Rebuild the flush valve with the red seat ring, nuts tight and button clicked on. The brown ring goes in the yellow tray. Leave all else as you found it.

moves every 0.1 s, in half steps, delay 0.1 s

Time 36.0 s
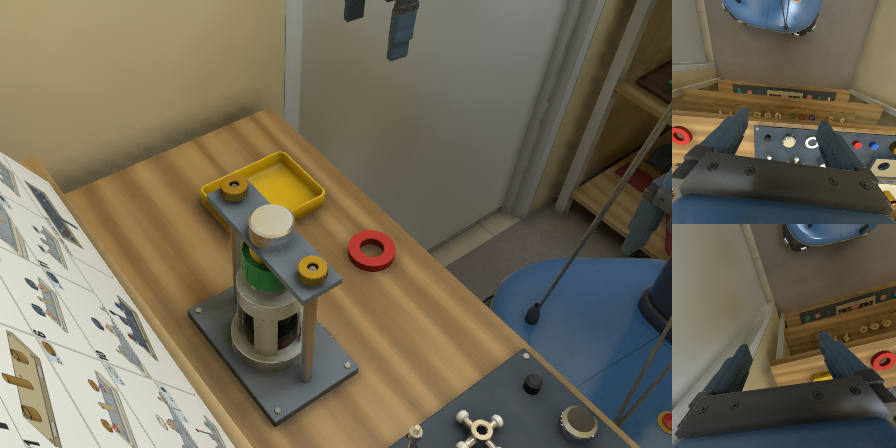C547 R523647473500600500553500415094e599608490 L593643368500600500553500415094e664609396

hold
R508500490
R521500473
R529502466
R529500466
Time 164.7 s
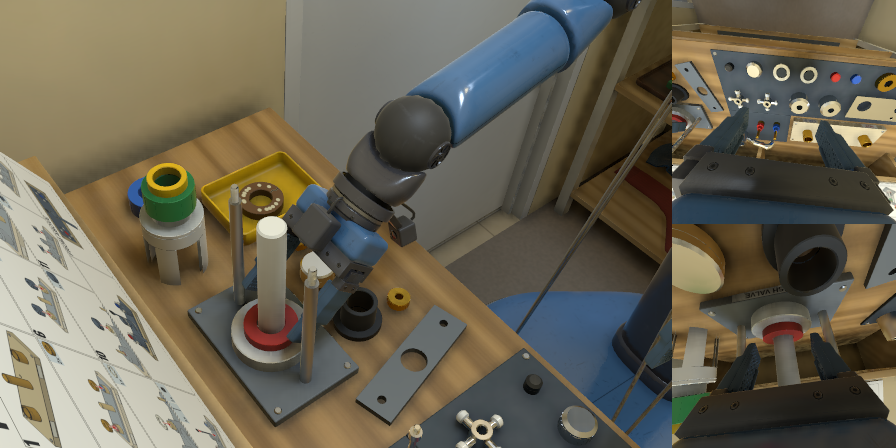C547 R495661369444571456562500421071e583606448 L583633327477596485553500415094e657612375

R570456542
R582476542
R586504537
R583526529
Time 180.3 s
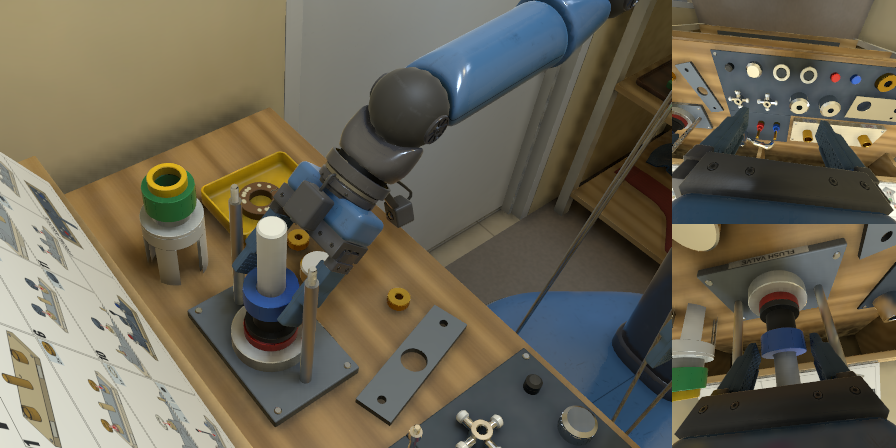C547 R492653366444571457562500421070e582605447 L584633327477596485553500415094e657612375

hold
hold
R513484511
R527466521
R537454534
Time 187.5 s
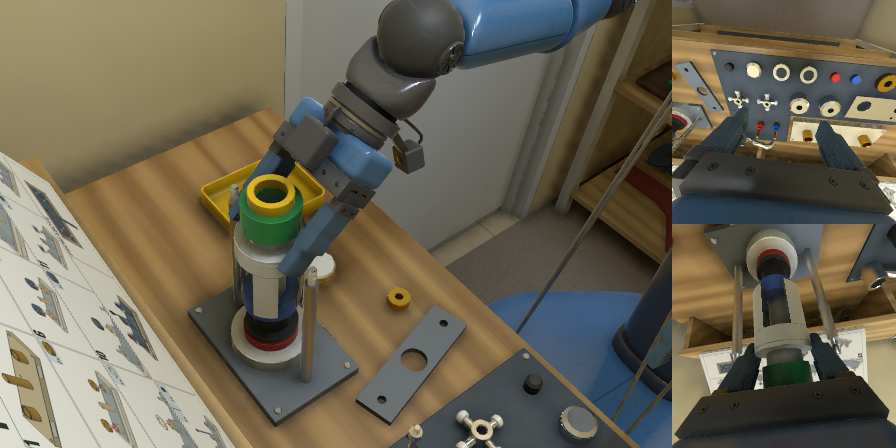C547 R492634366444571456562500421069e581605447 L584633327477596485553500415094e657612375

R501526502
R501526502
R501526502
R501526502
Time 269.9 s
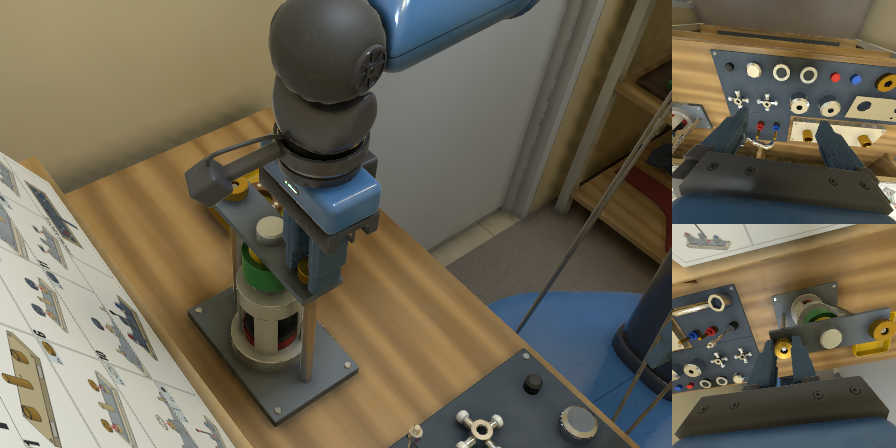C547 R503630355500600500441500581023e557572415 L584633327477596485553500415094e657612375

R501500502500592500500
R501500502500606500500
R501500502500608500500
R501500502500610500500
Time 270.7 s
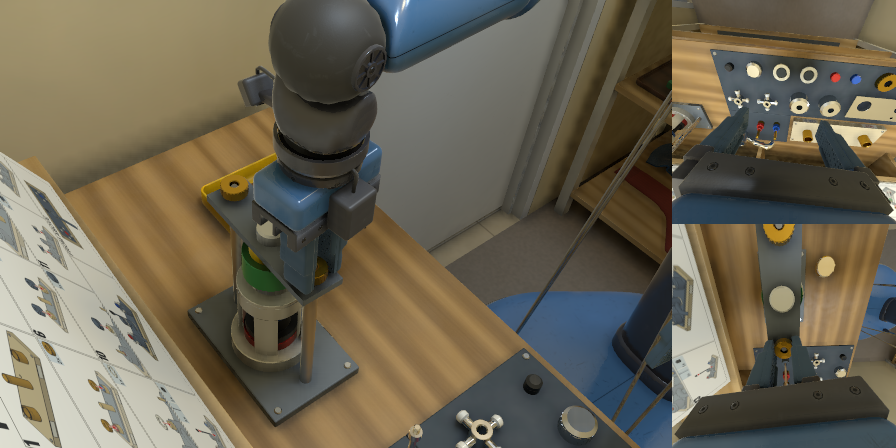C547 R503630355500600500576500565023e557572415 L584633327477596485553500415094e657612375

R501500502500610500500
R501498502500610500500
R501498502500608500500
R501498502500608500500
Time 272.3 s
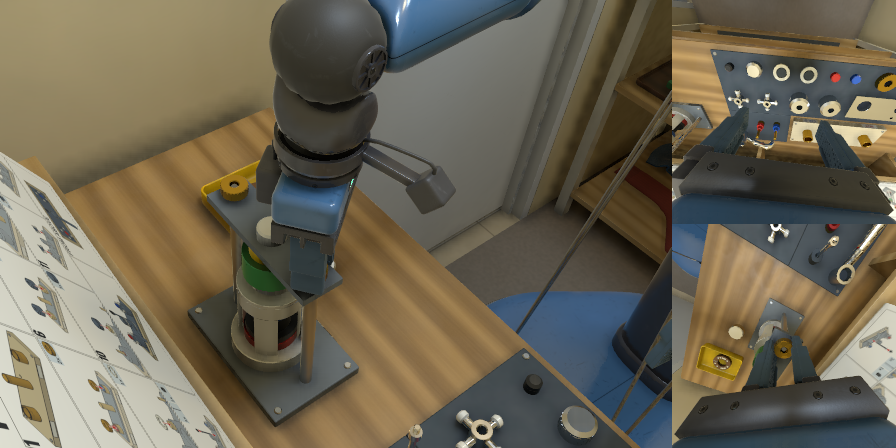C547 R503630355500600500479500402023e557572415 L583633327477596485553500415094e657612375

hold
R501500502500502500517
hold
hold
hold
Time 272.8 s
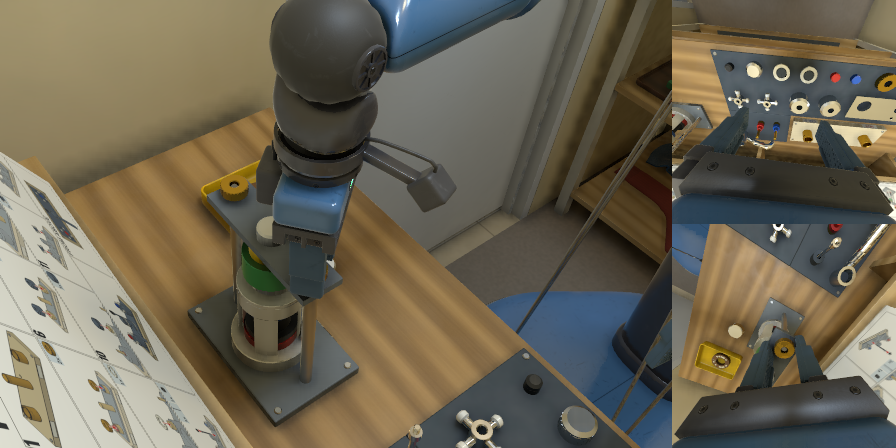C547 R503630356500600500478500402039e557572415 L584633327477596485553500415094e657612375

R500500500500500500500
hold
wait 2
R502482499
R502464503
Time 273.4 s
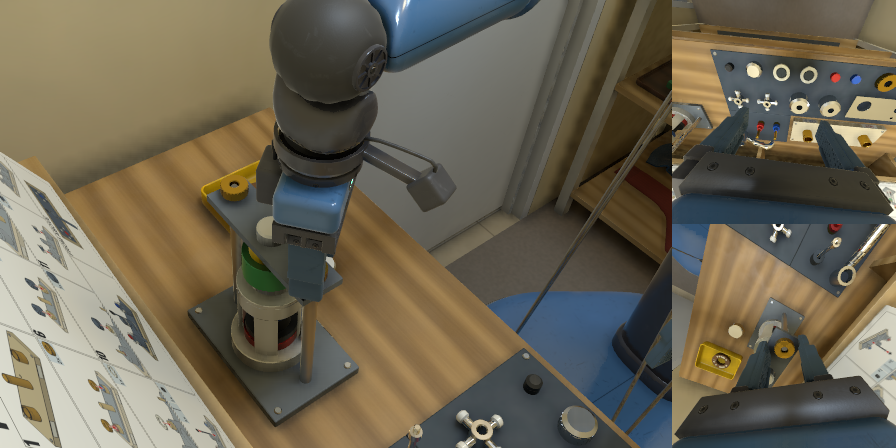C547 R504629356500600500478500402040e557572415 L584633327477596485553500415094e657612375

R508462516500496500500
R516472535500490500520
R525490560500480500500
R528512581502472499500
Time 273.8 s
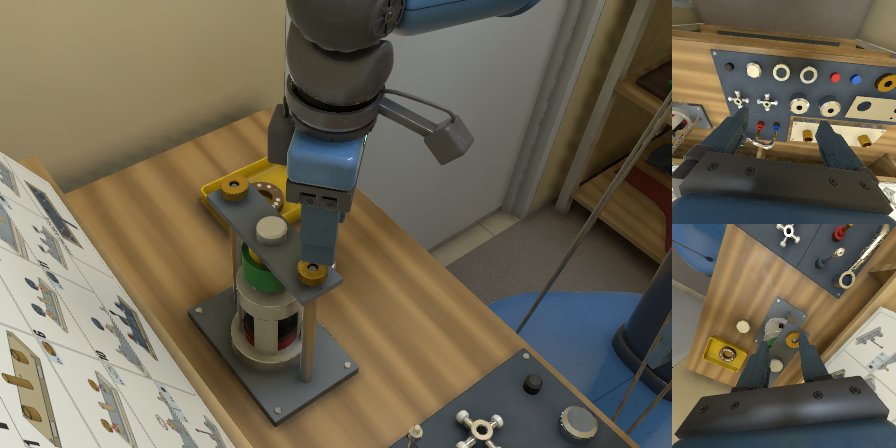C547 R506622361499600500484499401040e559576418 L584633327477596485553500415094e657612375

R524534589502470499500
R517550586500468500500
R507566577500468500500
R498576567502470499500
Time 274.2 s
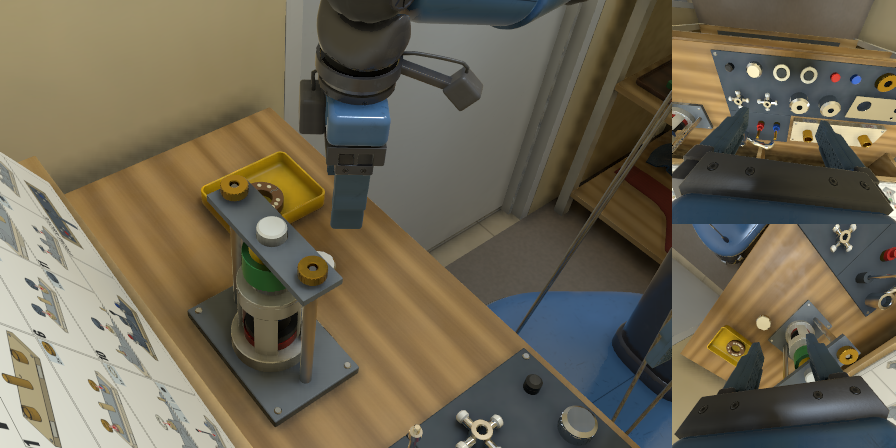C547 R511630380499600499508499400060e566592431 L584633327477596485553500415094e657612375

R490584553502470499500
R486588542500468500500
R485592530500468500500
R486594520500470500500
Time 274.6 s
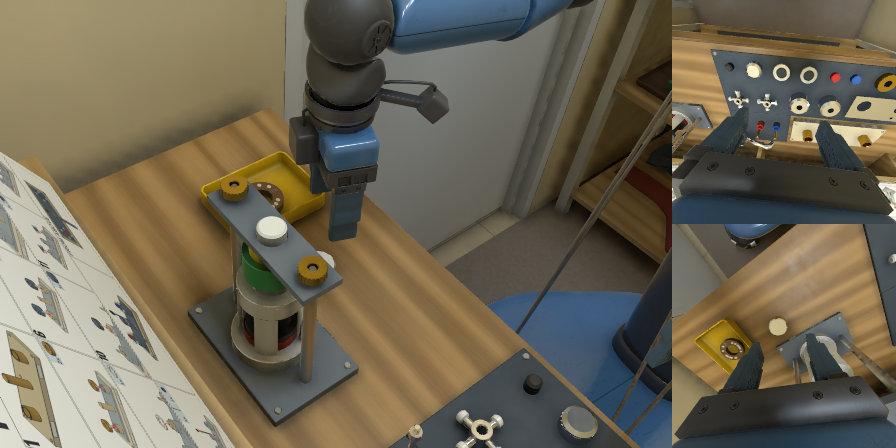C547 R508649391500600500532500405060e570598440 L584633327477596485553500415094e657612375

R489582509501476502500
R493564504501484502500
R497542502
R500524500
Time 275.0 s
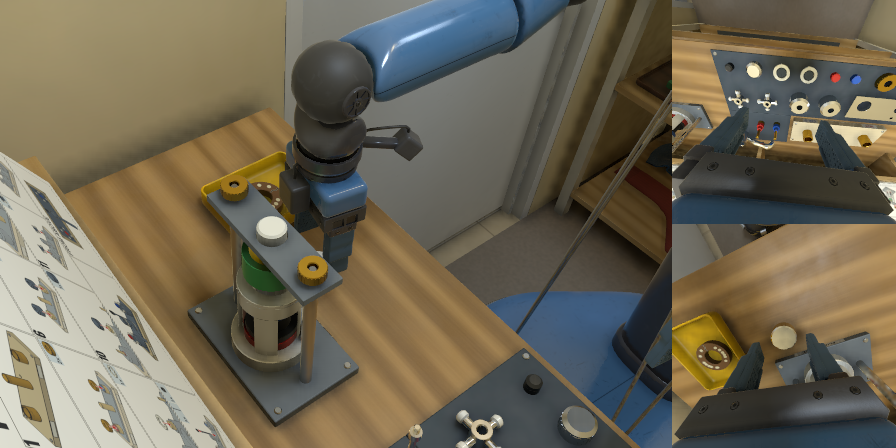C547 R506666393500600500546500411060e569598441 L584633327477596485553500415094e657612375

R500510500
hold
R500500500
hold
R502504499
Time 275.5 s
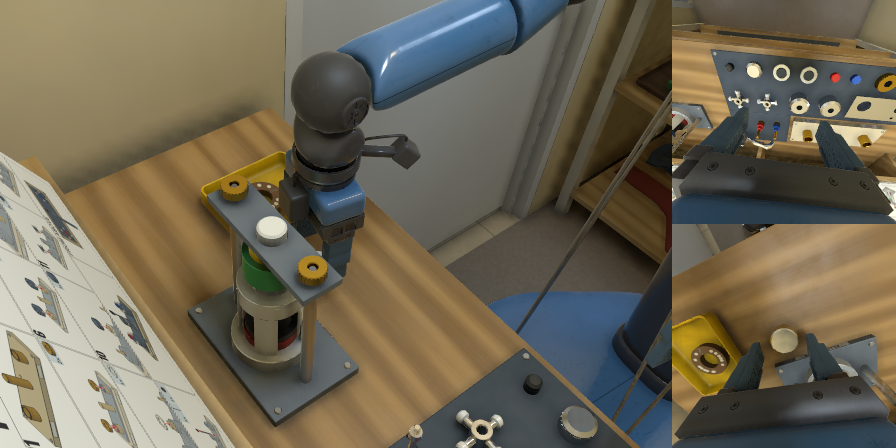C547 R506668393500600500546500411060e569598441 L584633327477596485553500415094e657612375

R500514500
R501524502500498500500
R501524502
R500522500
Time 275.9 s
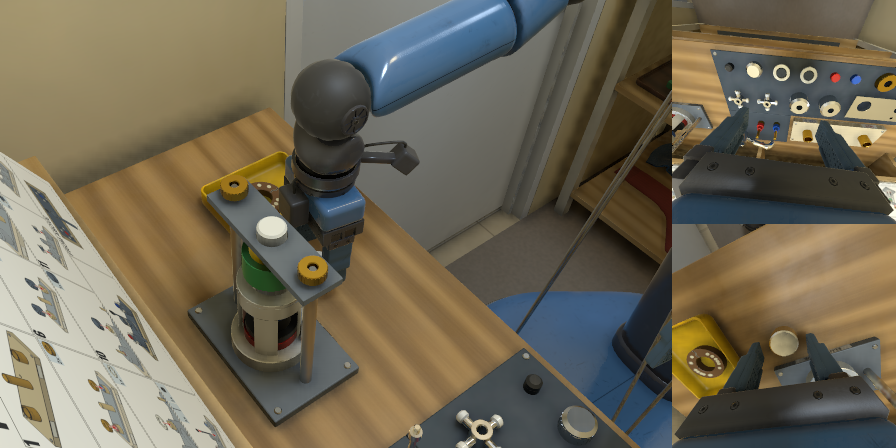C547 R506671393500600500547500412060e568598441 L584633327477596485553500415094e657612375

R500520500
R500516500
R500508500
R500504500
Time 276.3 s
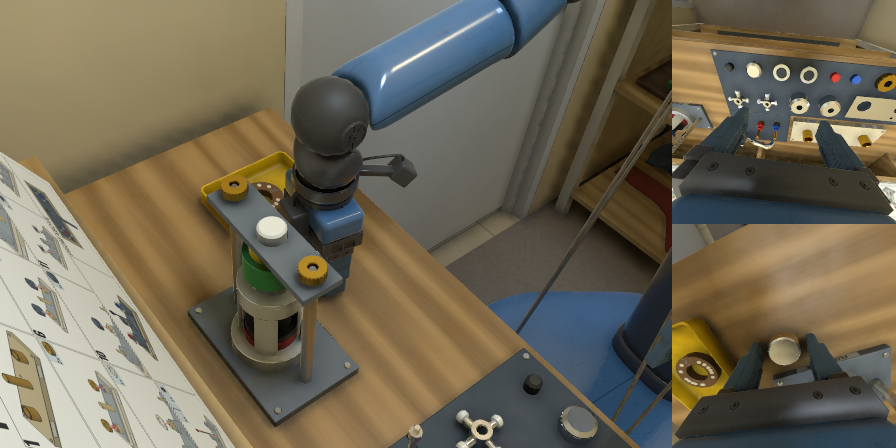C547 R506675393500600500547500412060e567597440 L584633327477596485553500415094e657612375

hold
R500500500500500500469
hold
hold
hold
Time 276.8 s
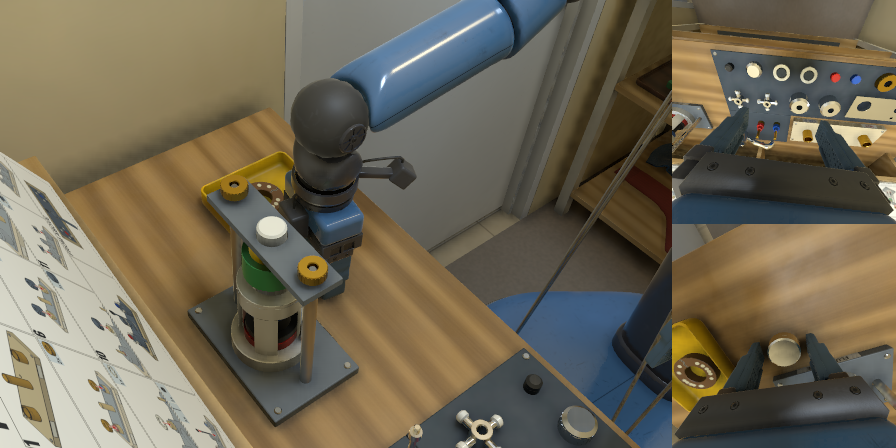C547 R506675393500600500547500412060e567597440 L584633327477596485553500415094e657612375

hold
hold
hold
hold
R500484500
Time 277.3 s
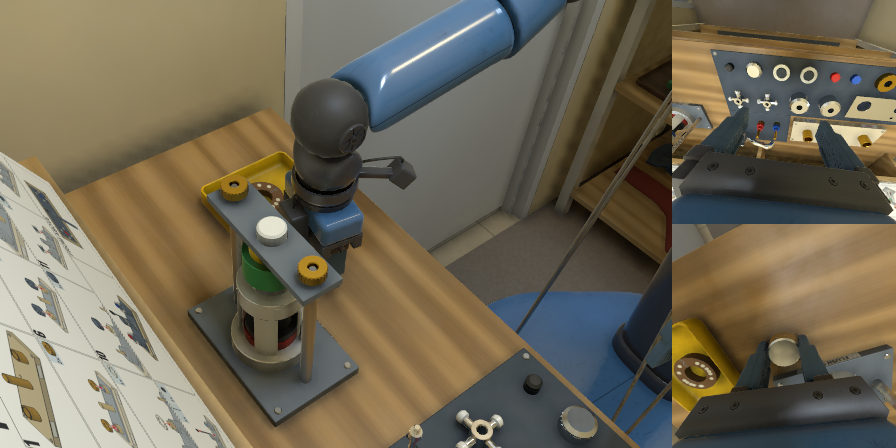C547 R506675393500600500547500412040e567597440 L584633327477596485553500415094e657612375

R500462500
R503438501
R506420499
R509406495
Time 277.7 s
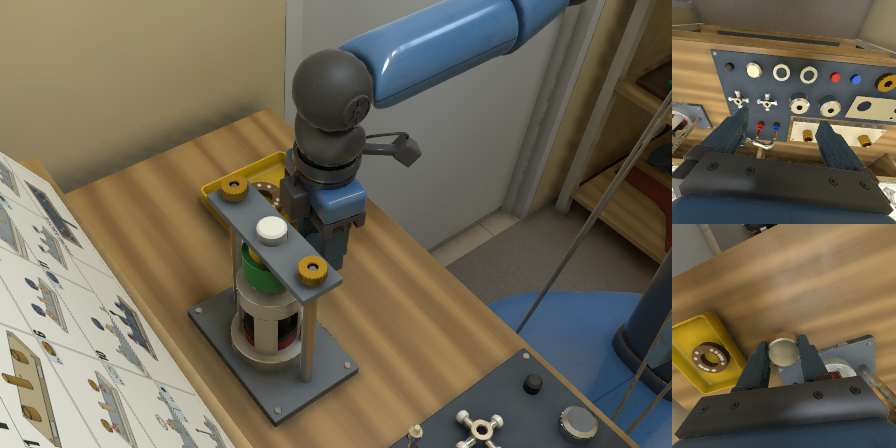C547 R507665393500600500547500412040e569598442 L583633327477596485553500415094e657612375

R507400489
R502400480
R496400470
R486408457
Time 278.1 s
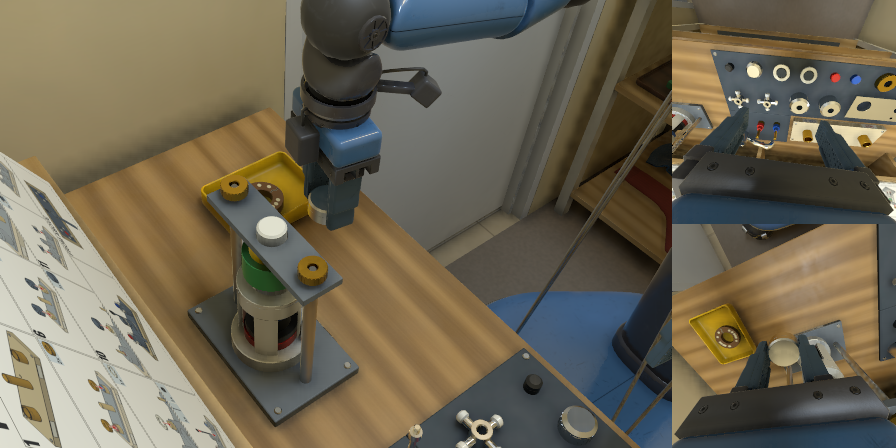C547 R507642389500600500547500412040e569598440 L584633327477596485553500415094e657612375

R477418446
R463432436
R455450429
R455476438
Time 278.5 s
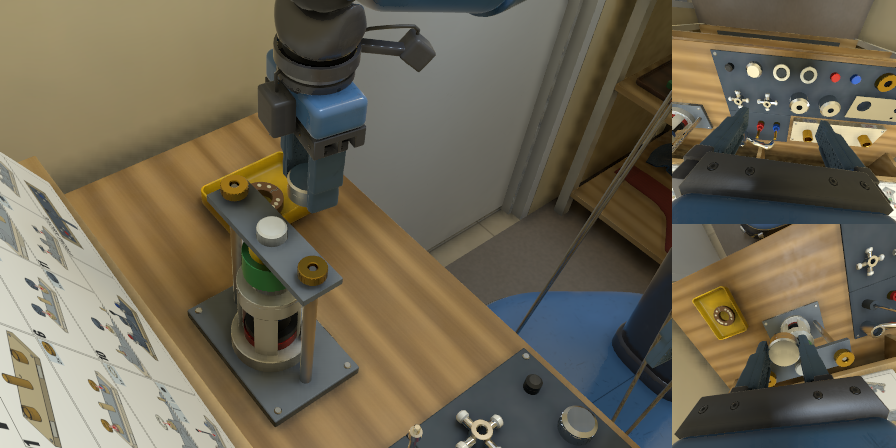C547 R501625377500600501547501412040e560587430 L584633327477596485553500415094e657612375

R464502452
R479516473
R492520491
R498520501
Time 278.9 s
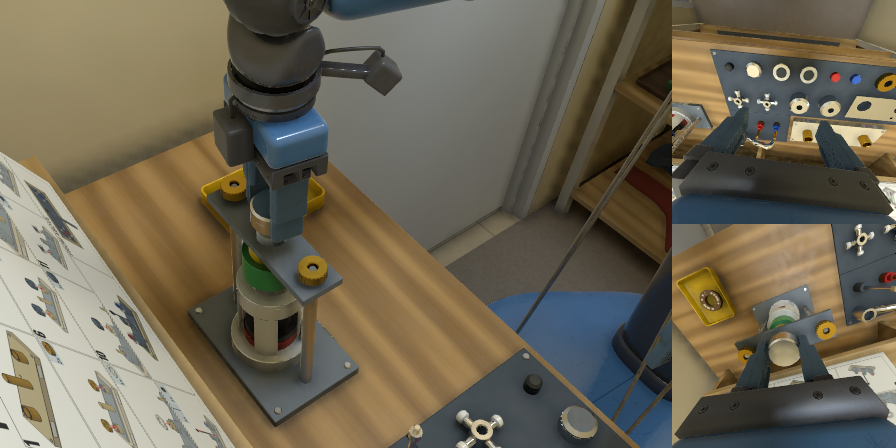C547 R494626368500600501547501412040e553574421 L583633327477596485553500415094e657612375

R501516502
R500510500
R500504500
hold
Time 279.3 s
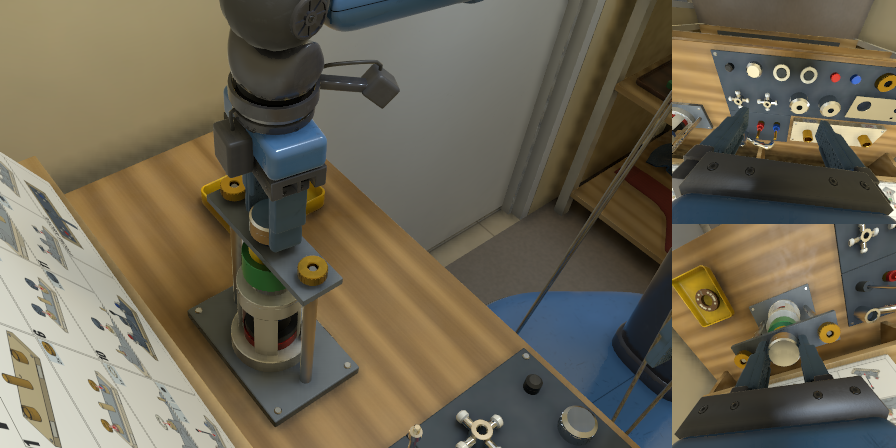C547 R494628368500600500547500412040e553574421 L584633327477596485553500415094e657612375

hold
R501508502
R501514502
R500516500
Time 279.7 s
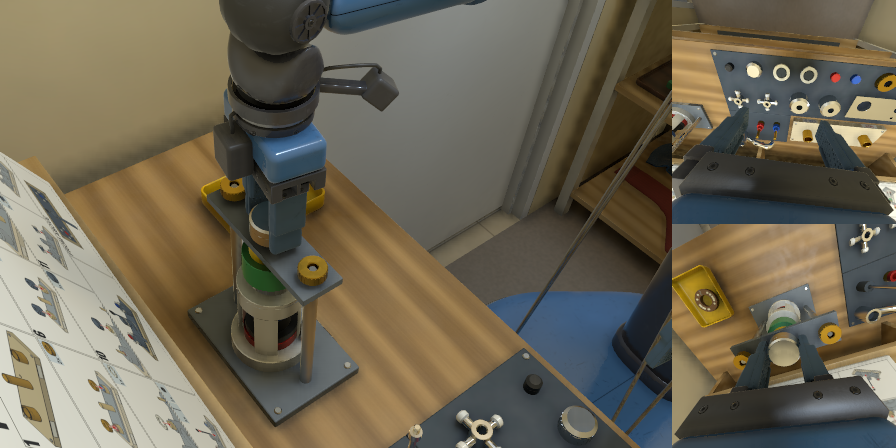C547 R494629368500600500547500412040e553575422 L584633327477596485553500415094e657612375

R500516500
R500524500
R501528502
R501530502
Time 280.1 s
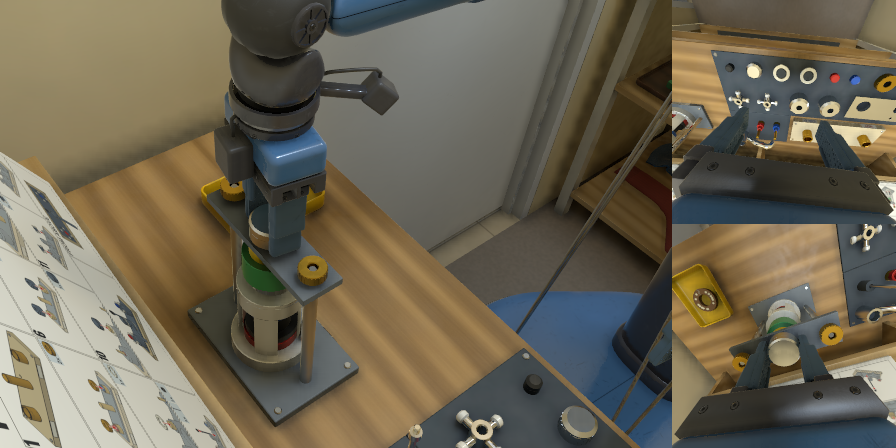C547 R494630368499600500547500412040e553574421 L584633327476596485553500415094e657612375

hold
R501528502501500497500
hold
R501526502
R503518501
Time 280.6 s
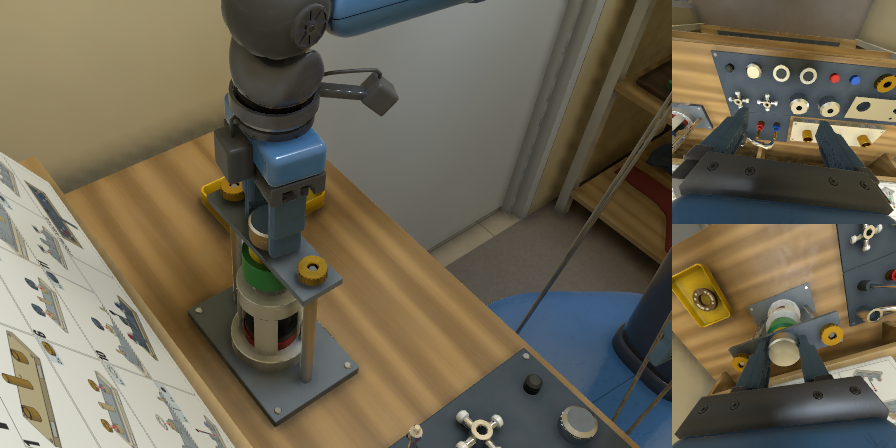C547 R494630368499600500547500412040e553574421 L584633327476596485553500415094e657612375

R503506501
R503500501
R503496501
hold
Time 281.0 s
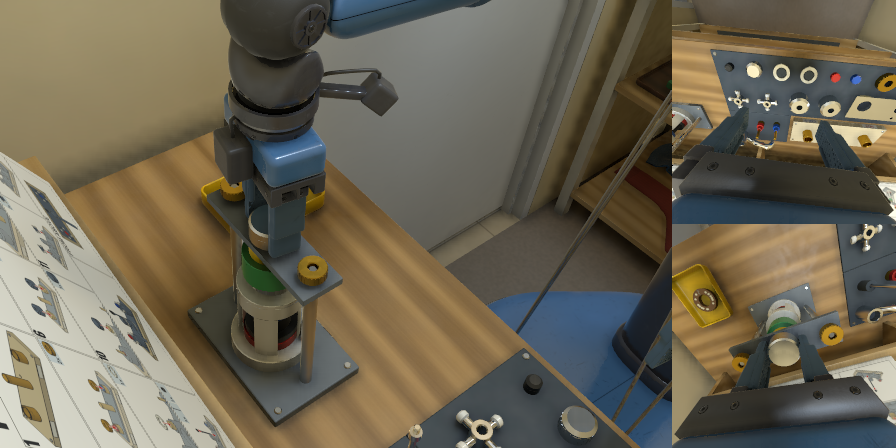C547 R494630368500600500547500412040e553575422 L583633327477596485553500415094e657612375

hold
R503498501500500500500
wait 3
R503500501
hold
hold
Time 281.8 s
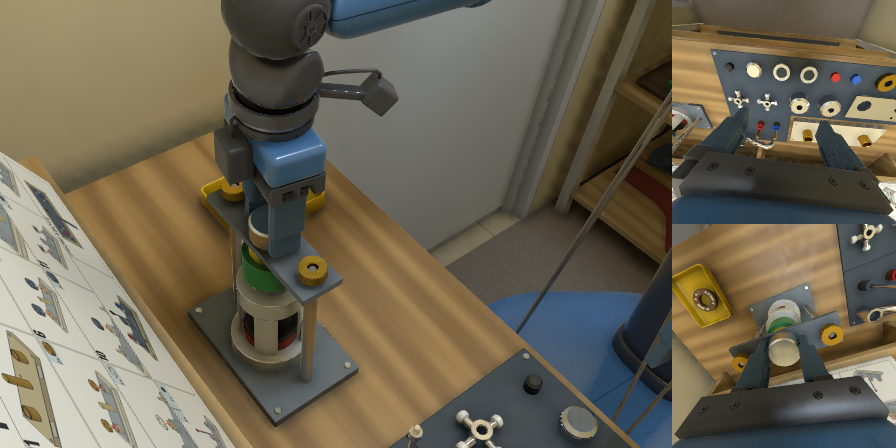C547 R494630368499600500547500412040e553575422 L583633327477596485553500415094e657612375

hold
R501500502500500500518
hold
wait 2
R500500500
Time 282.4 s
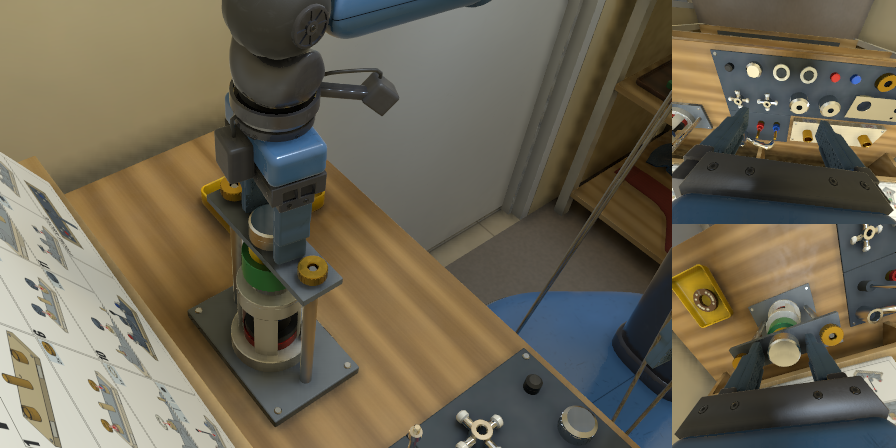C547 R494630368499600500547500412058e553575422 L584633327477596485553500415094e657612375

hold
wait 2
R502482499
R503462501
R506456506496500505500
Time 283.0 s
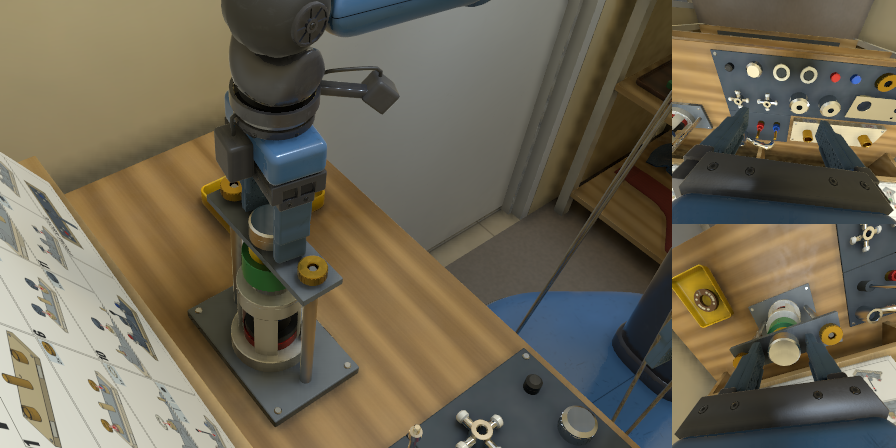C547 R494629368499600500547500412058e553575422 L584633327477596485553500415094e657612375

R514460512492500514536
R529472525487500522500
R540484534487500524500
R543494537486500527500
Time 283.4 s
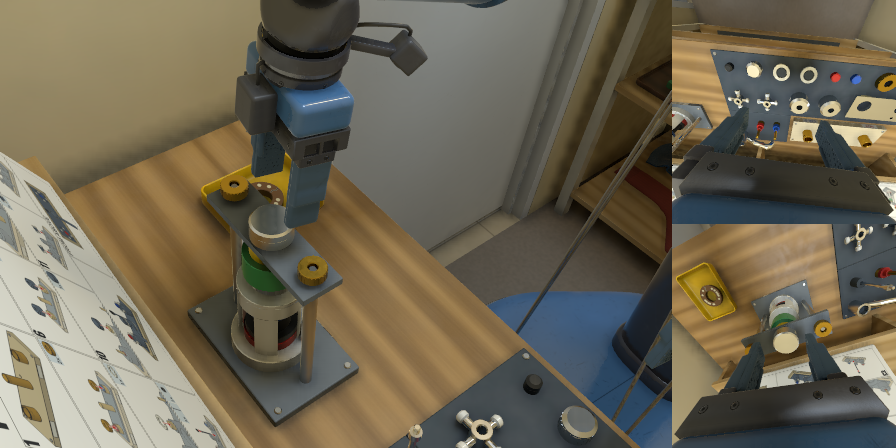C547 R497620370489599494547500412064e559584427 L583633327477596485553500415094e657612375

R542500535487500524500
R534504529490500518500
R523504519496500512500
R511504507499500505500
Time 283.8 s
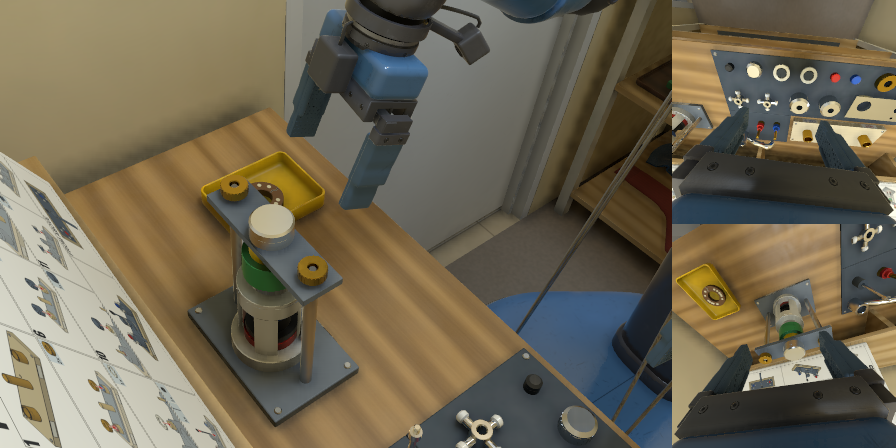C547 R506619378472595484547499412094e573599438 L584633327477596485553500415094e657612375

hold
hold
hold
hold
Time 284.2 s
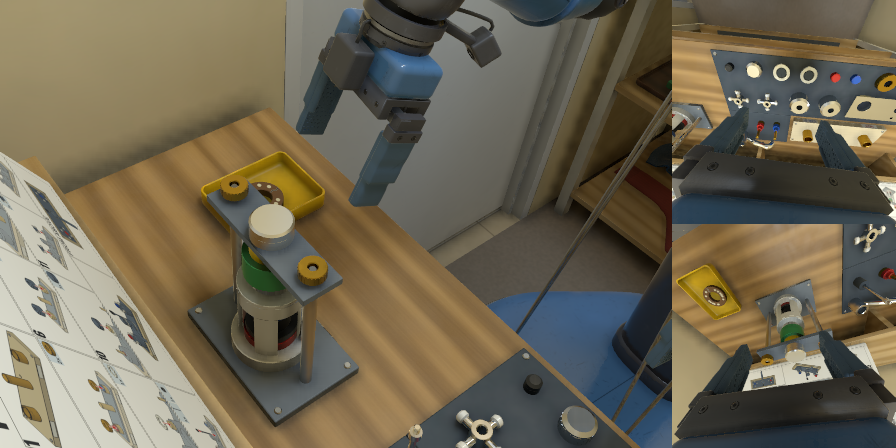C547 R508619379470594484547500412094e575600439 L584633327477596485553500415094e657612375

R501500502
hold
hold
hold
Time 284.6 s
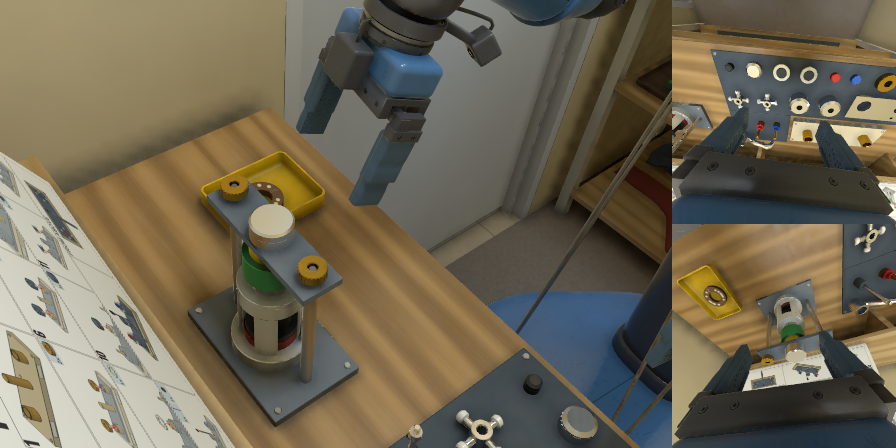C547 R508619379470594484547500412094e575600439 L584633327477596485553500415094e657612375

hold
hold
hold
hold
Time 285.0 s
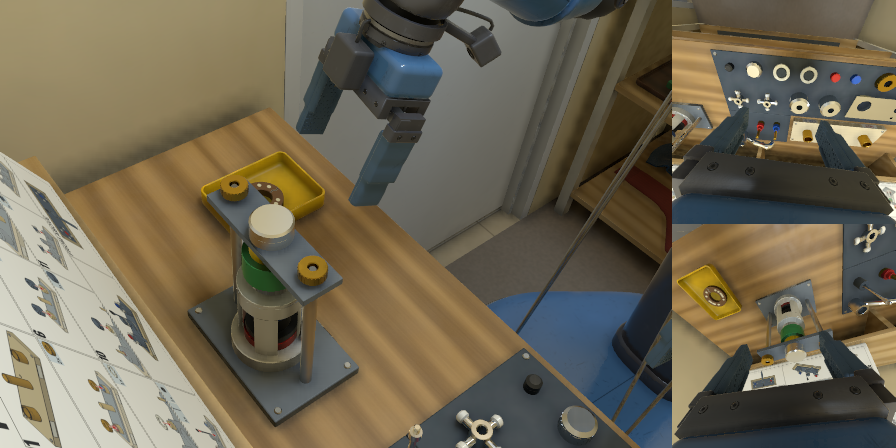C547 R508619379470594484547500412094e575600439 L584633327477596485553500415094e657612375

hold
hold
hold
hold
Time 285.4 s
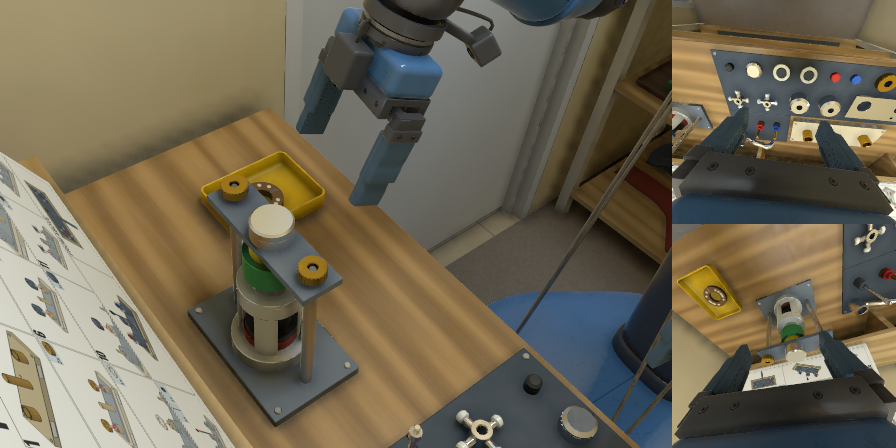C547 R508619379470594484547500412094e575600439 L584633327477596485553500415094e657612375

done
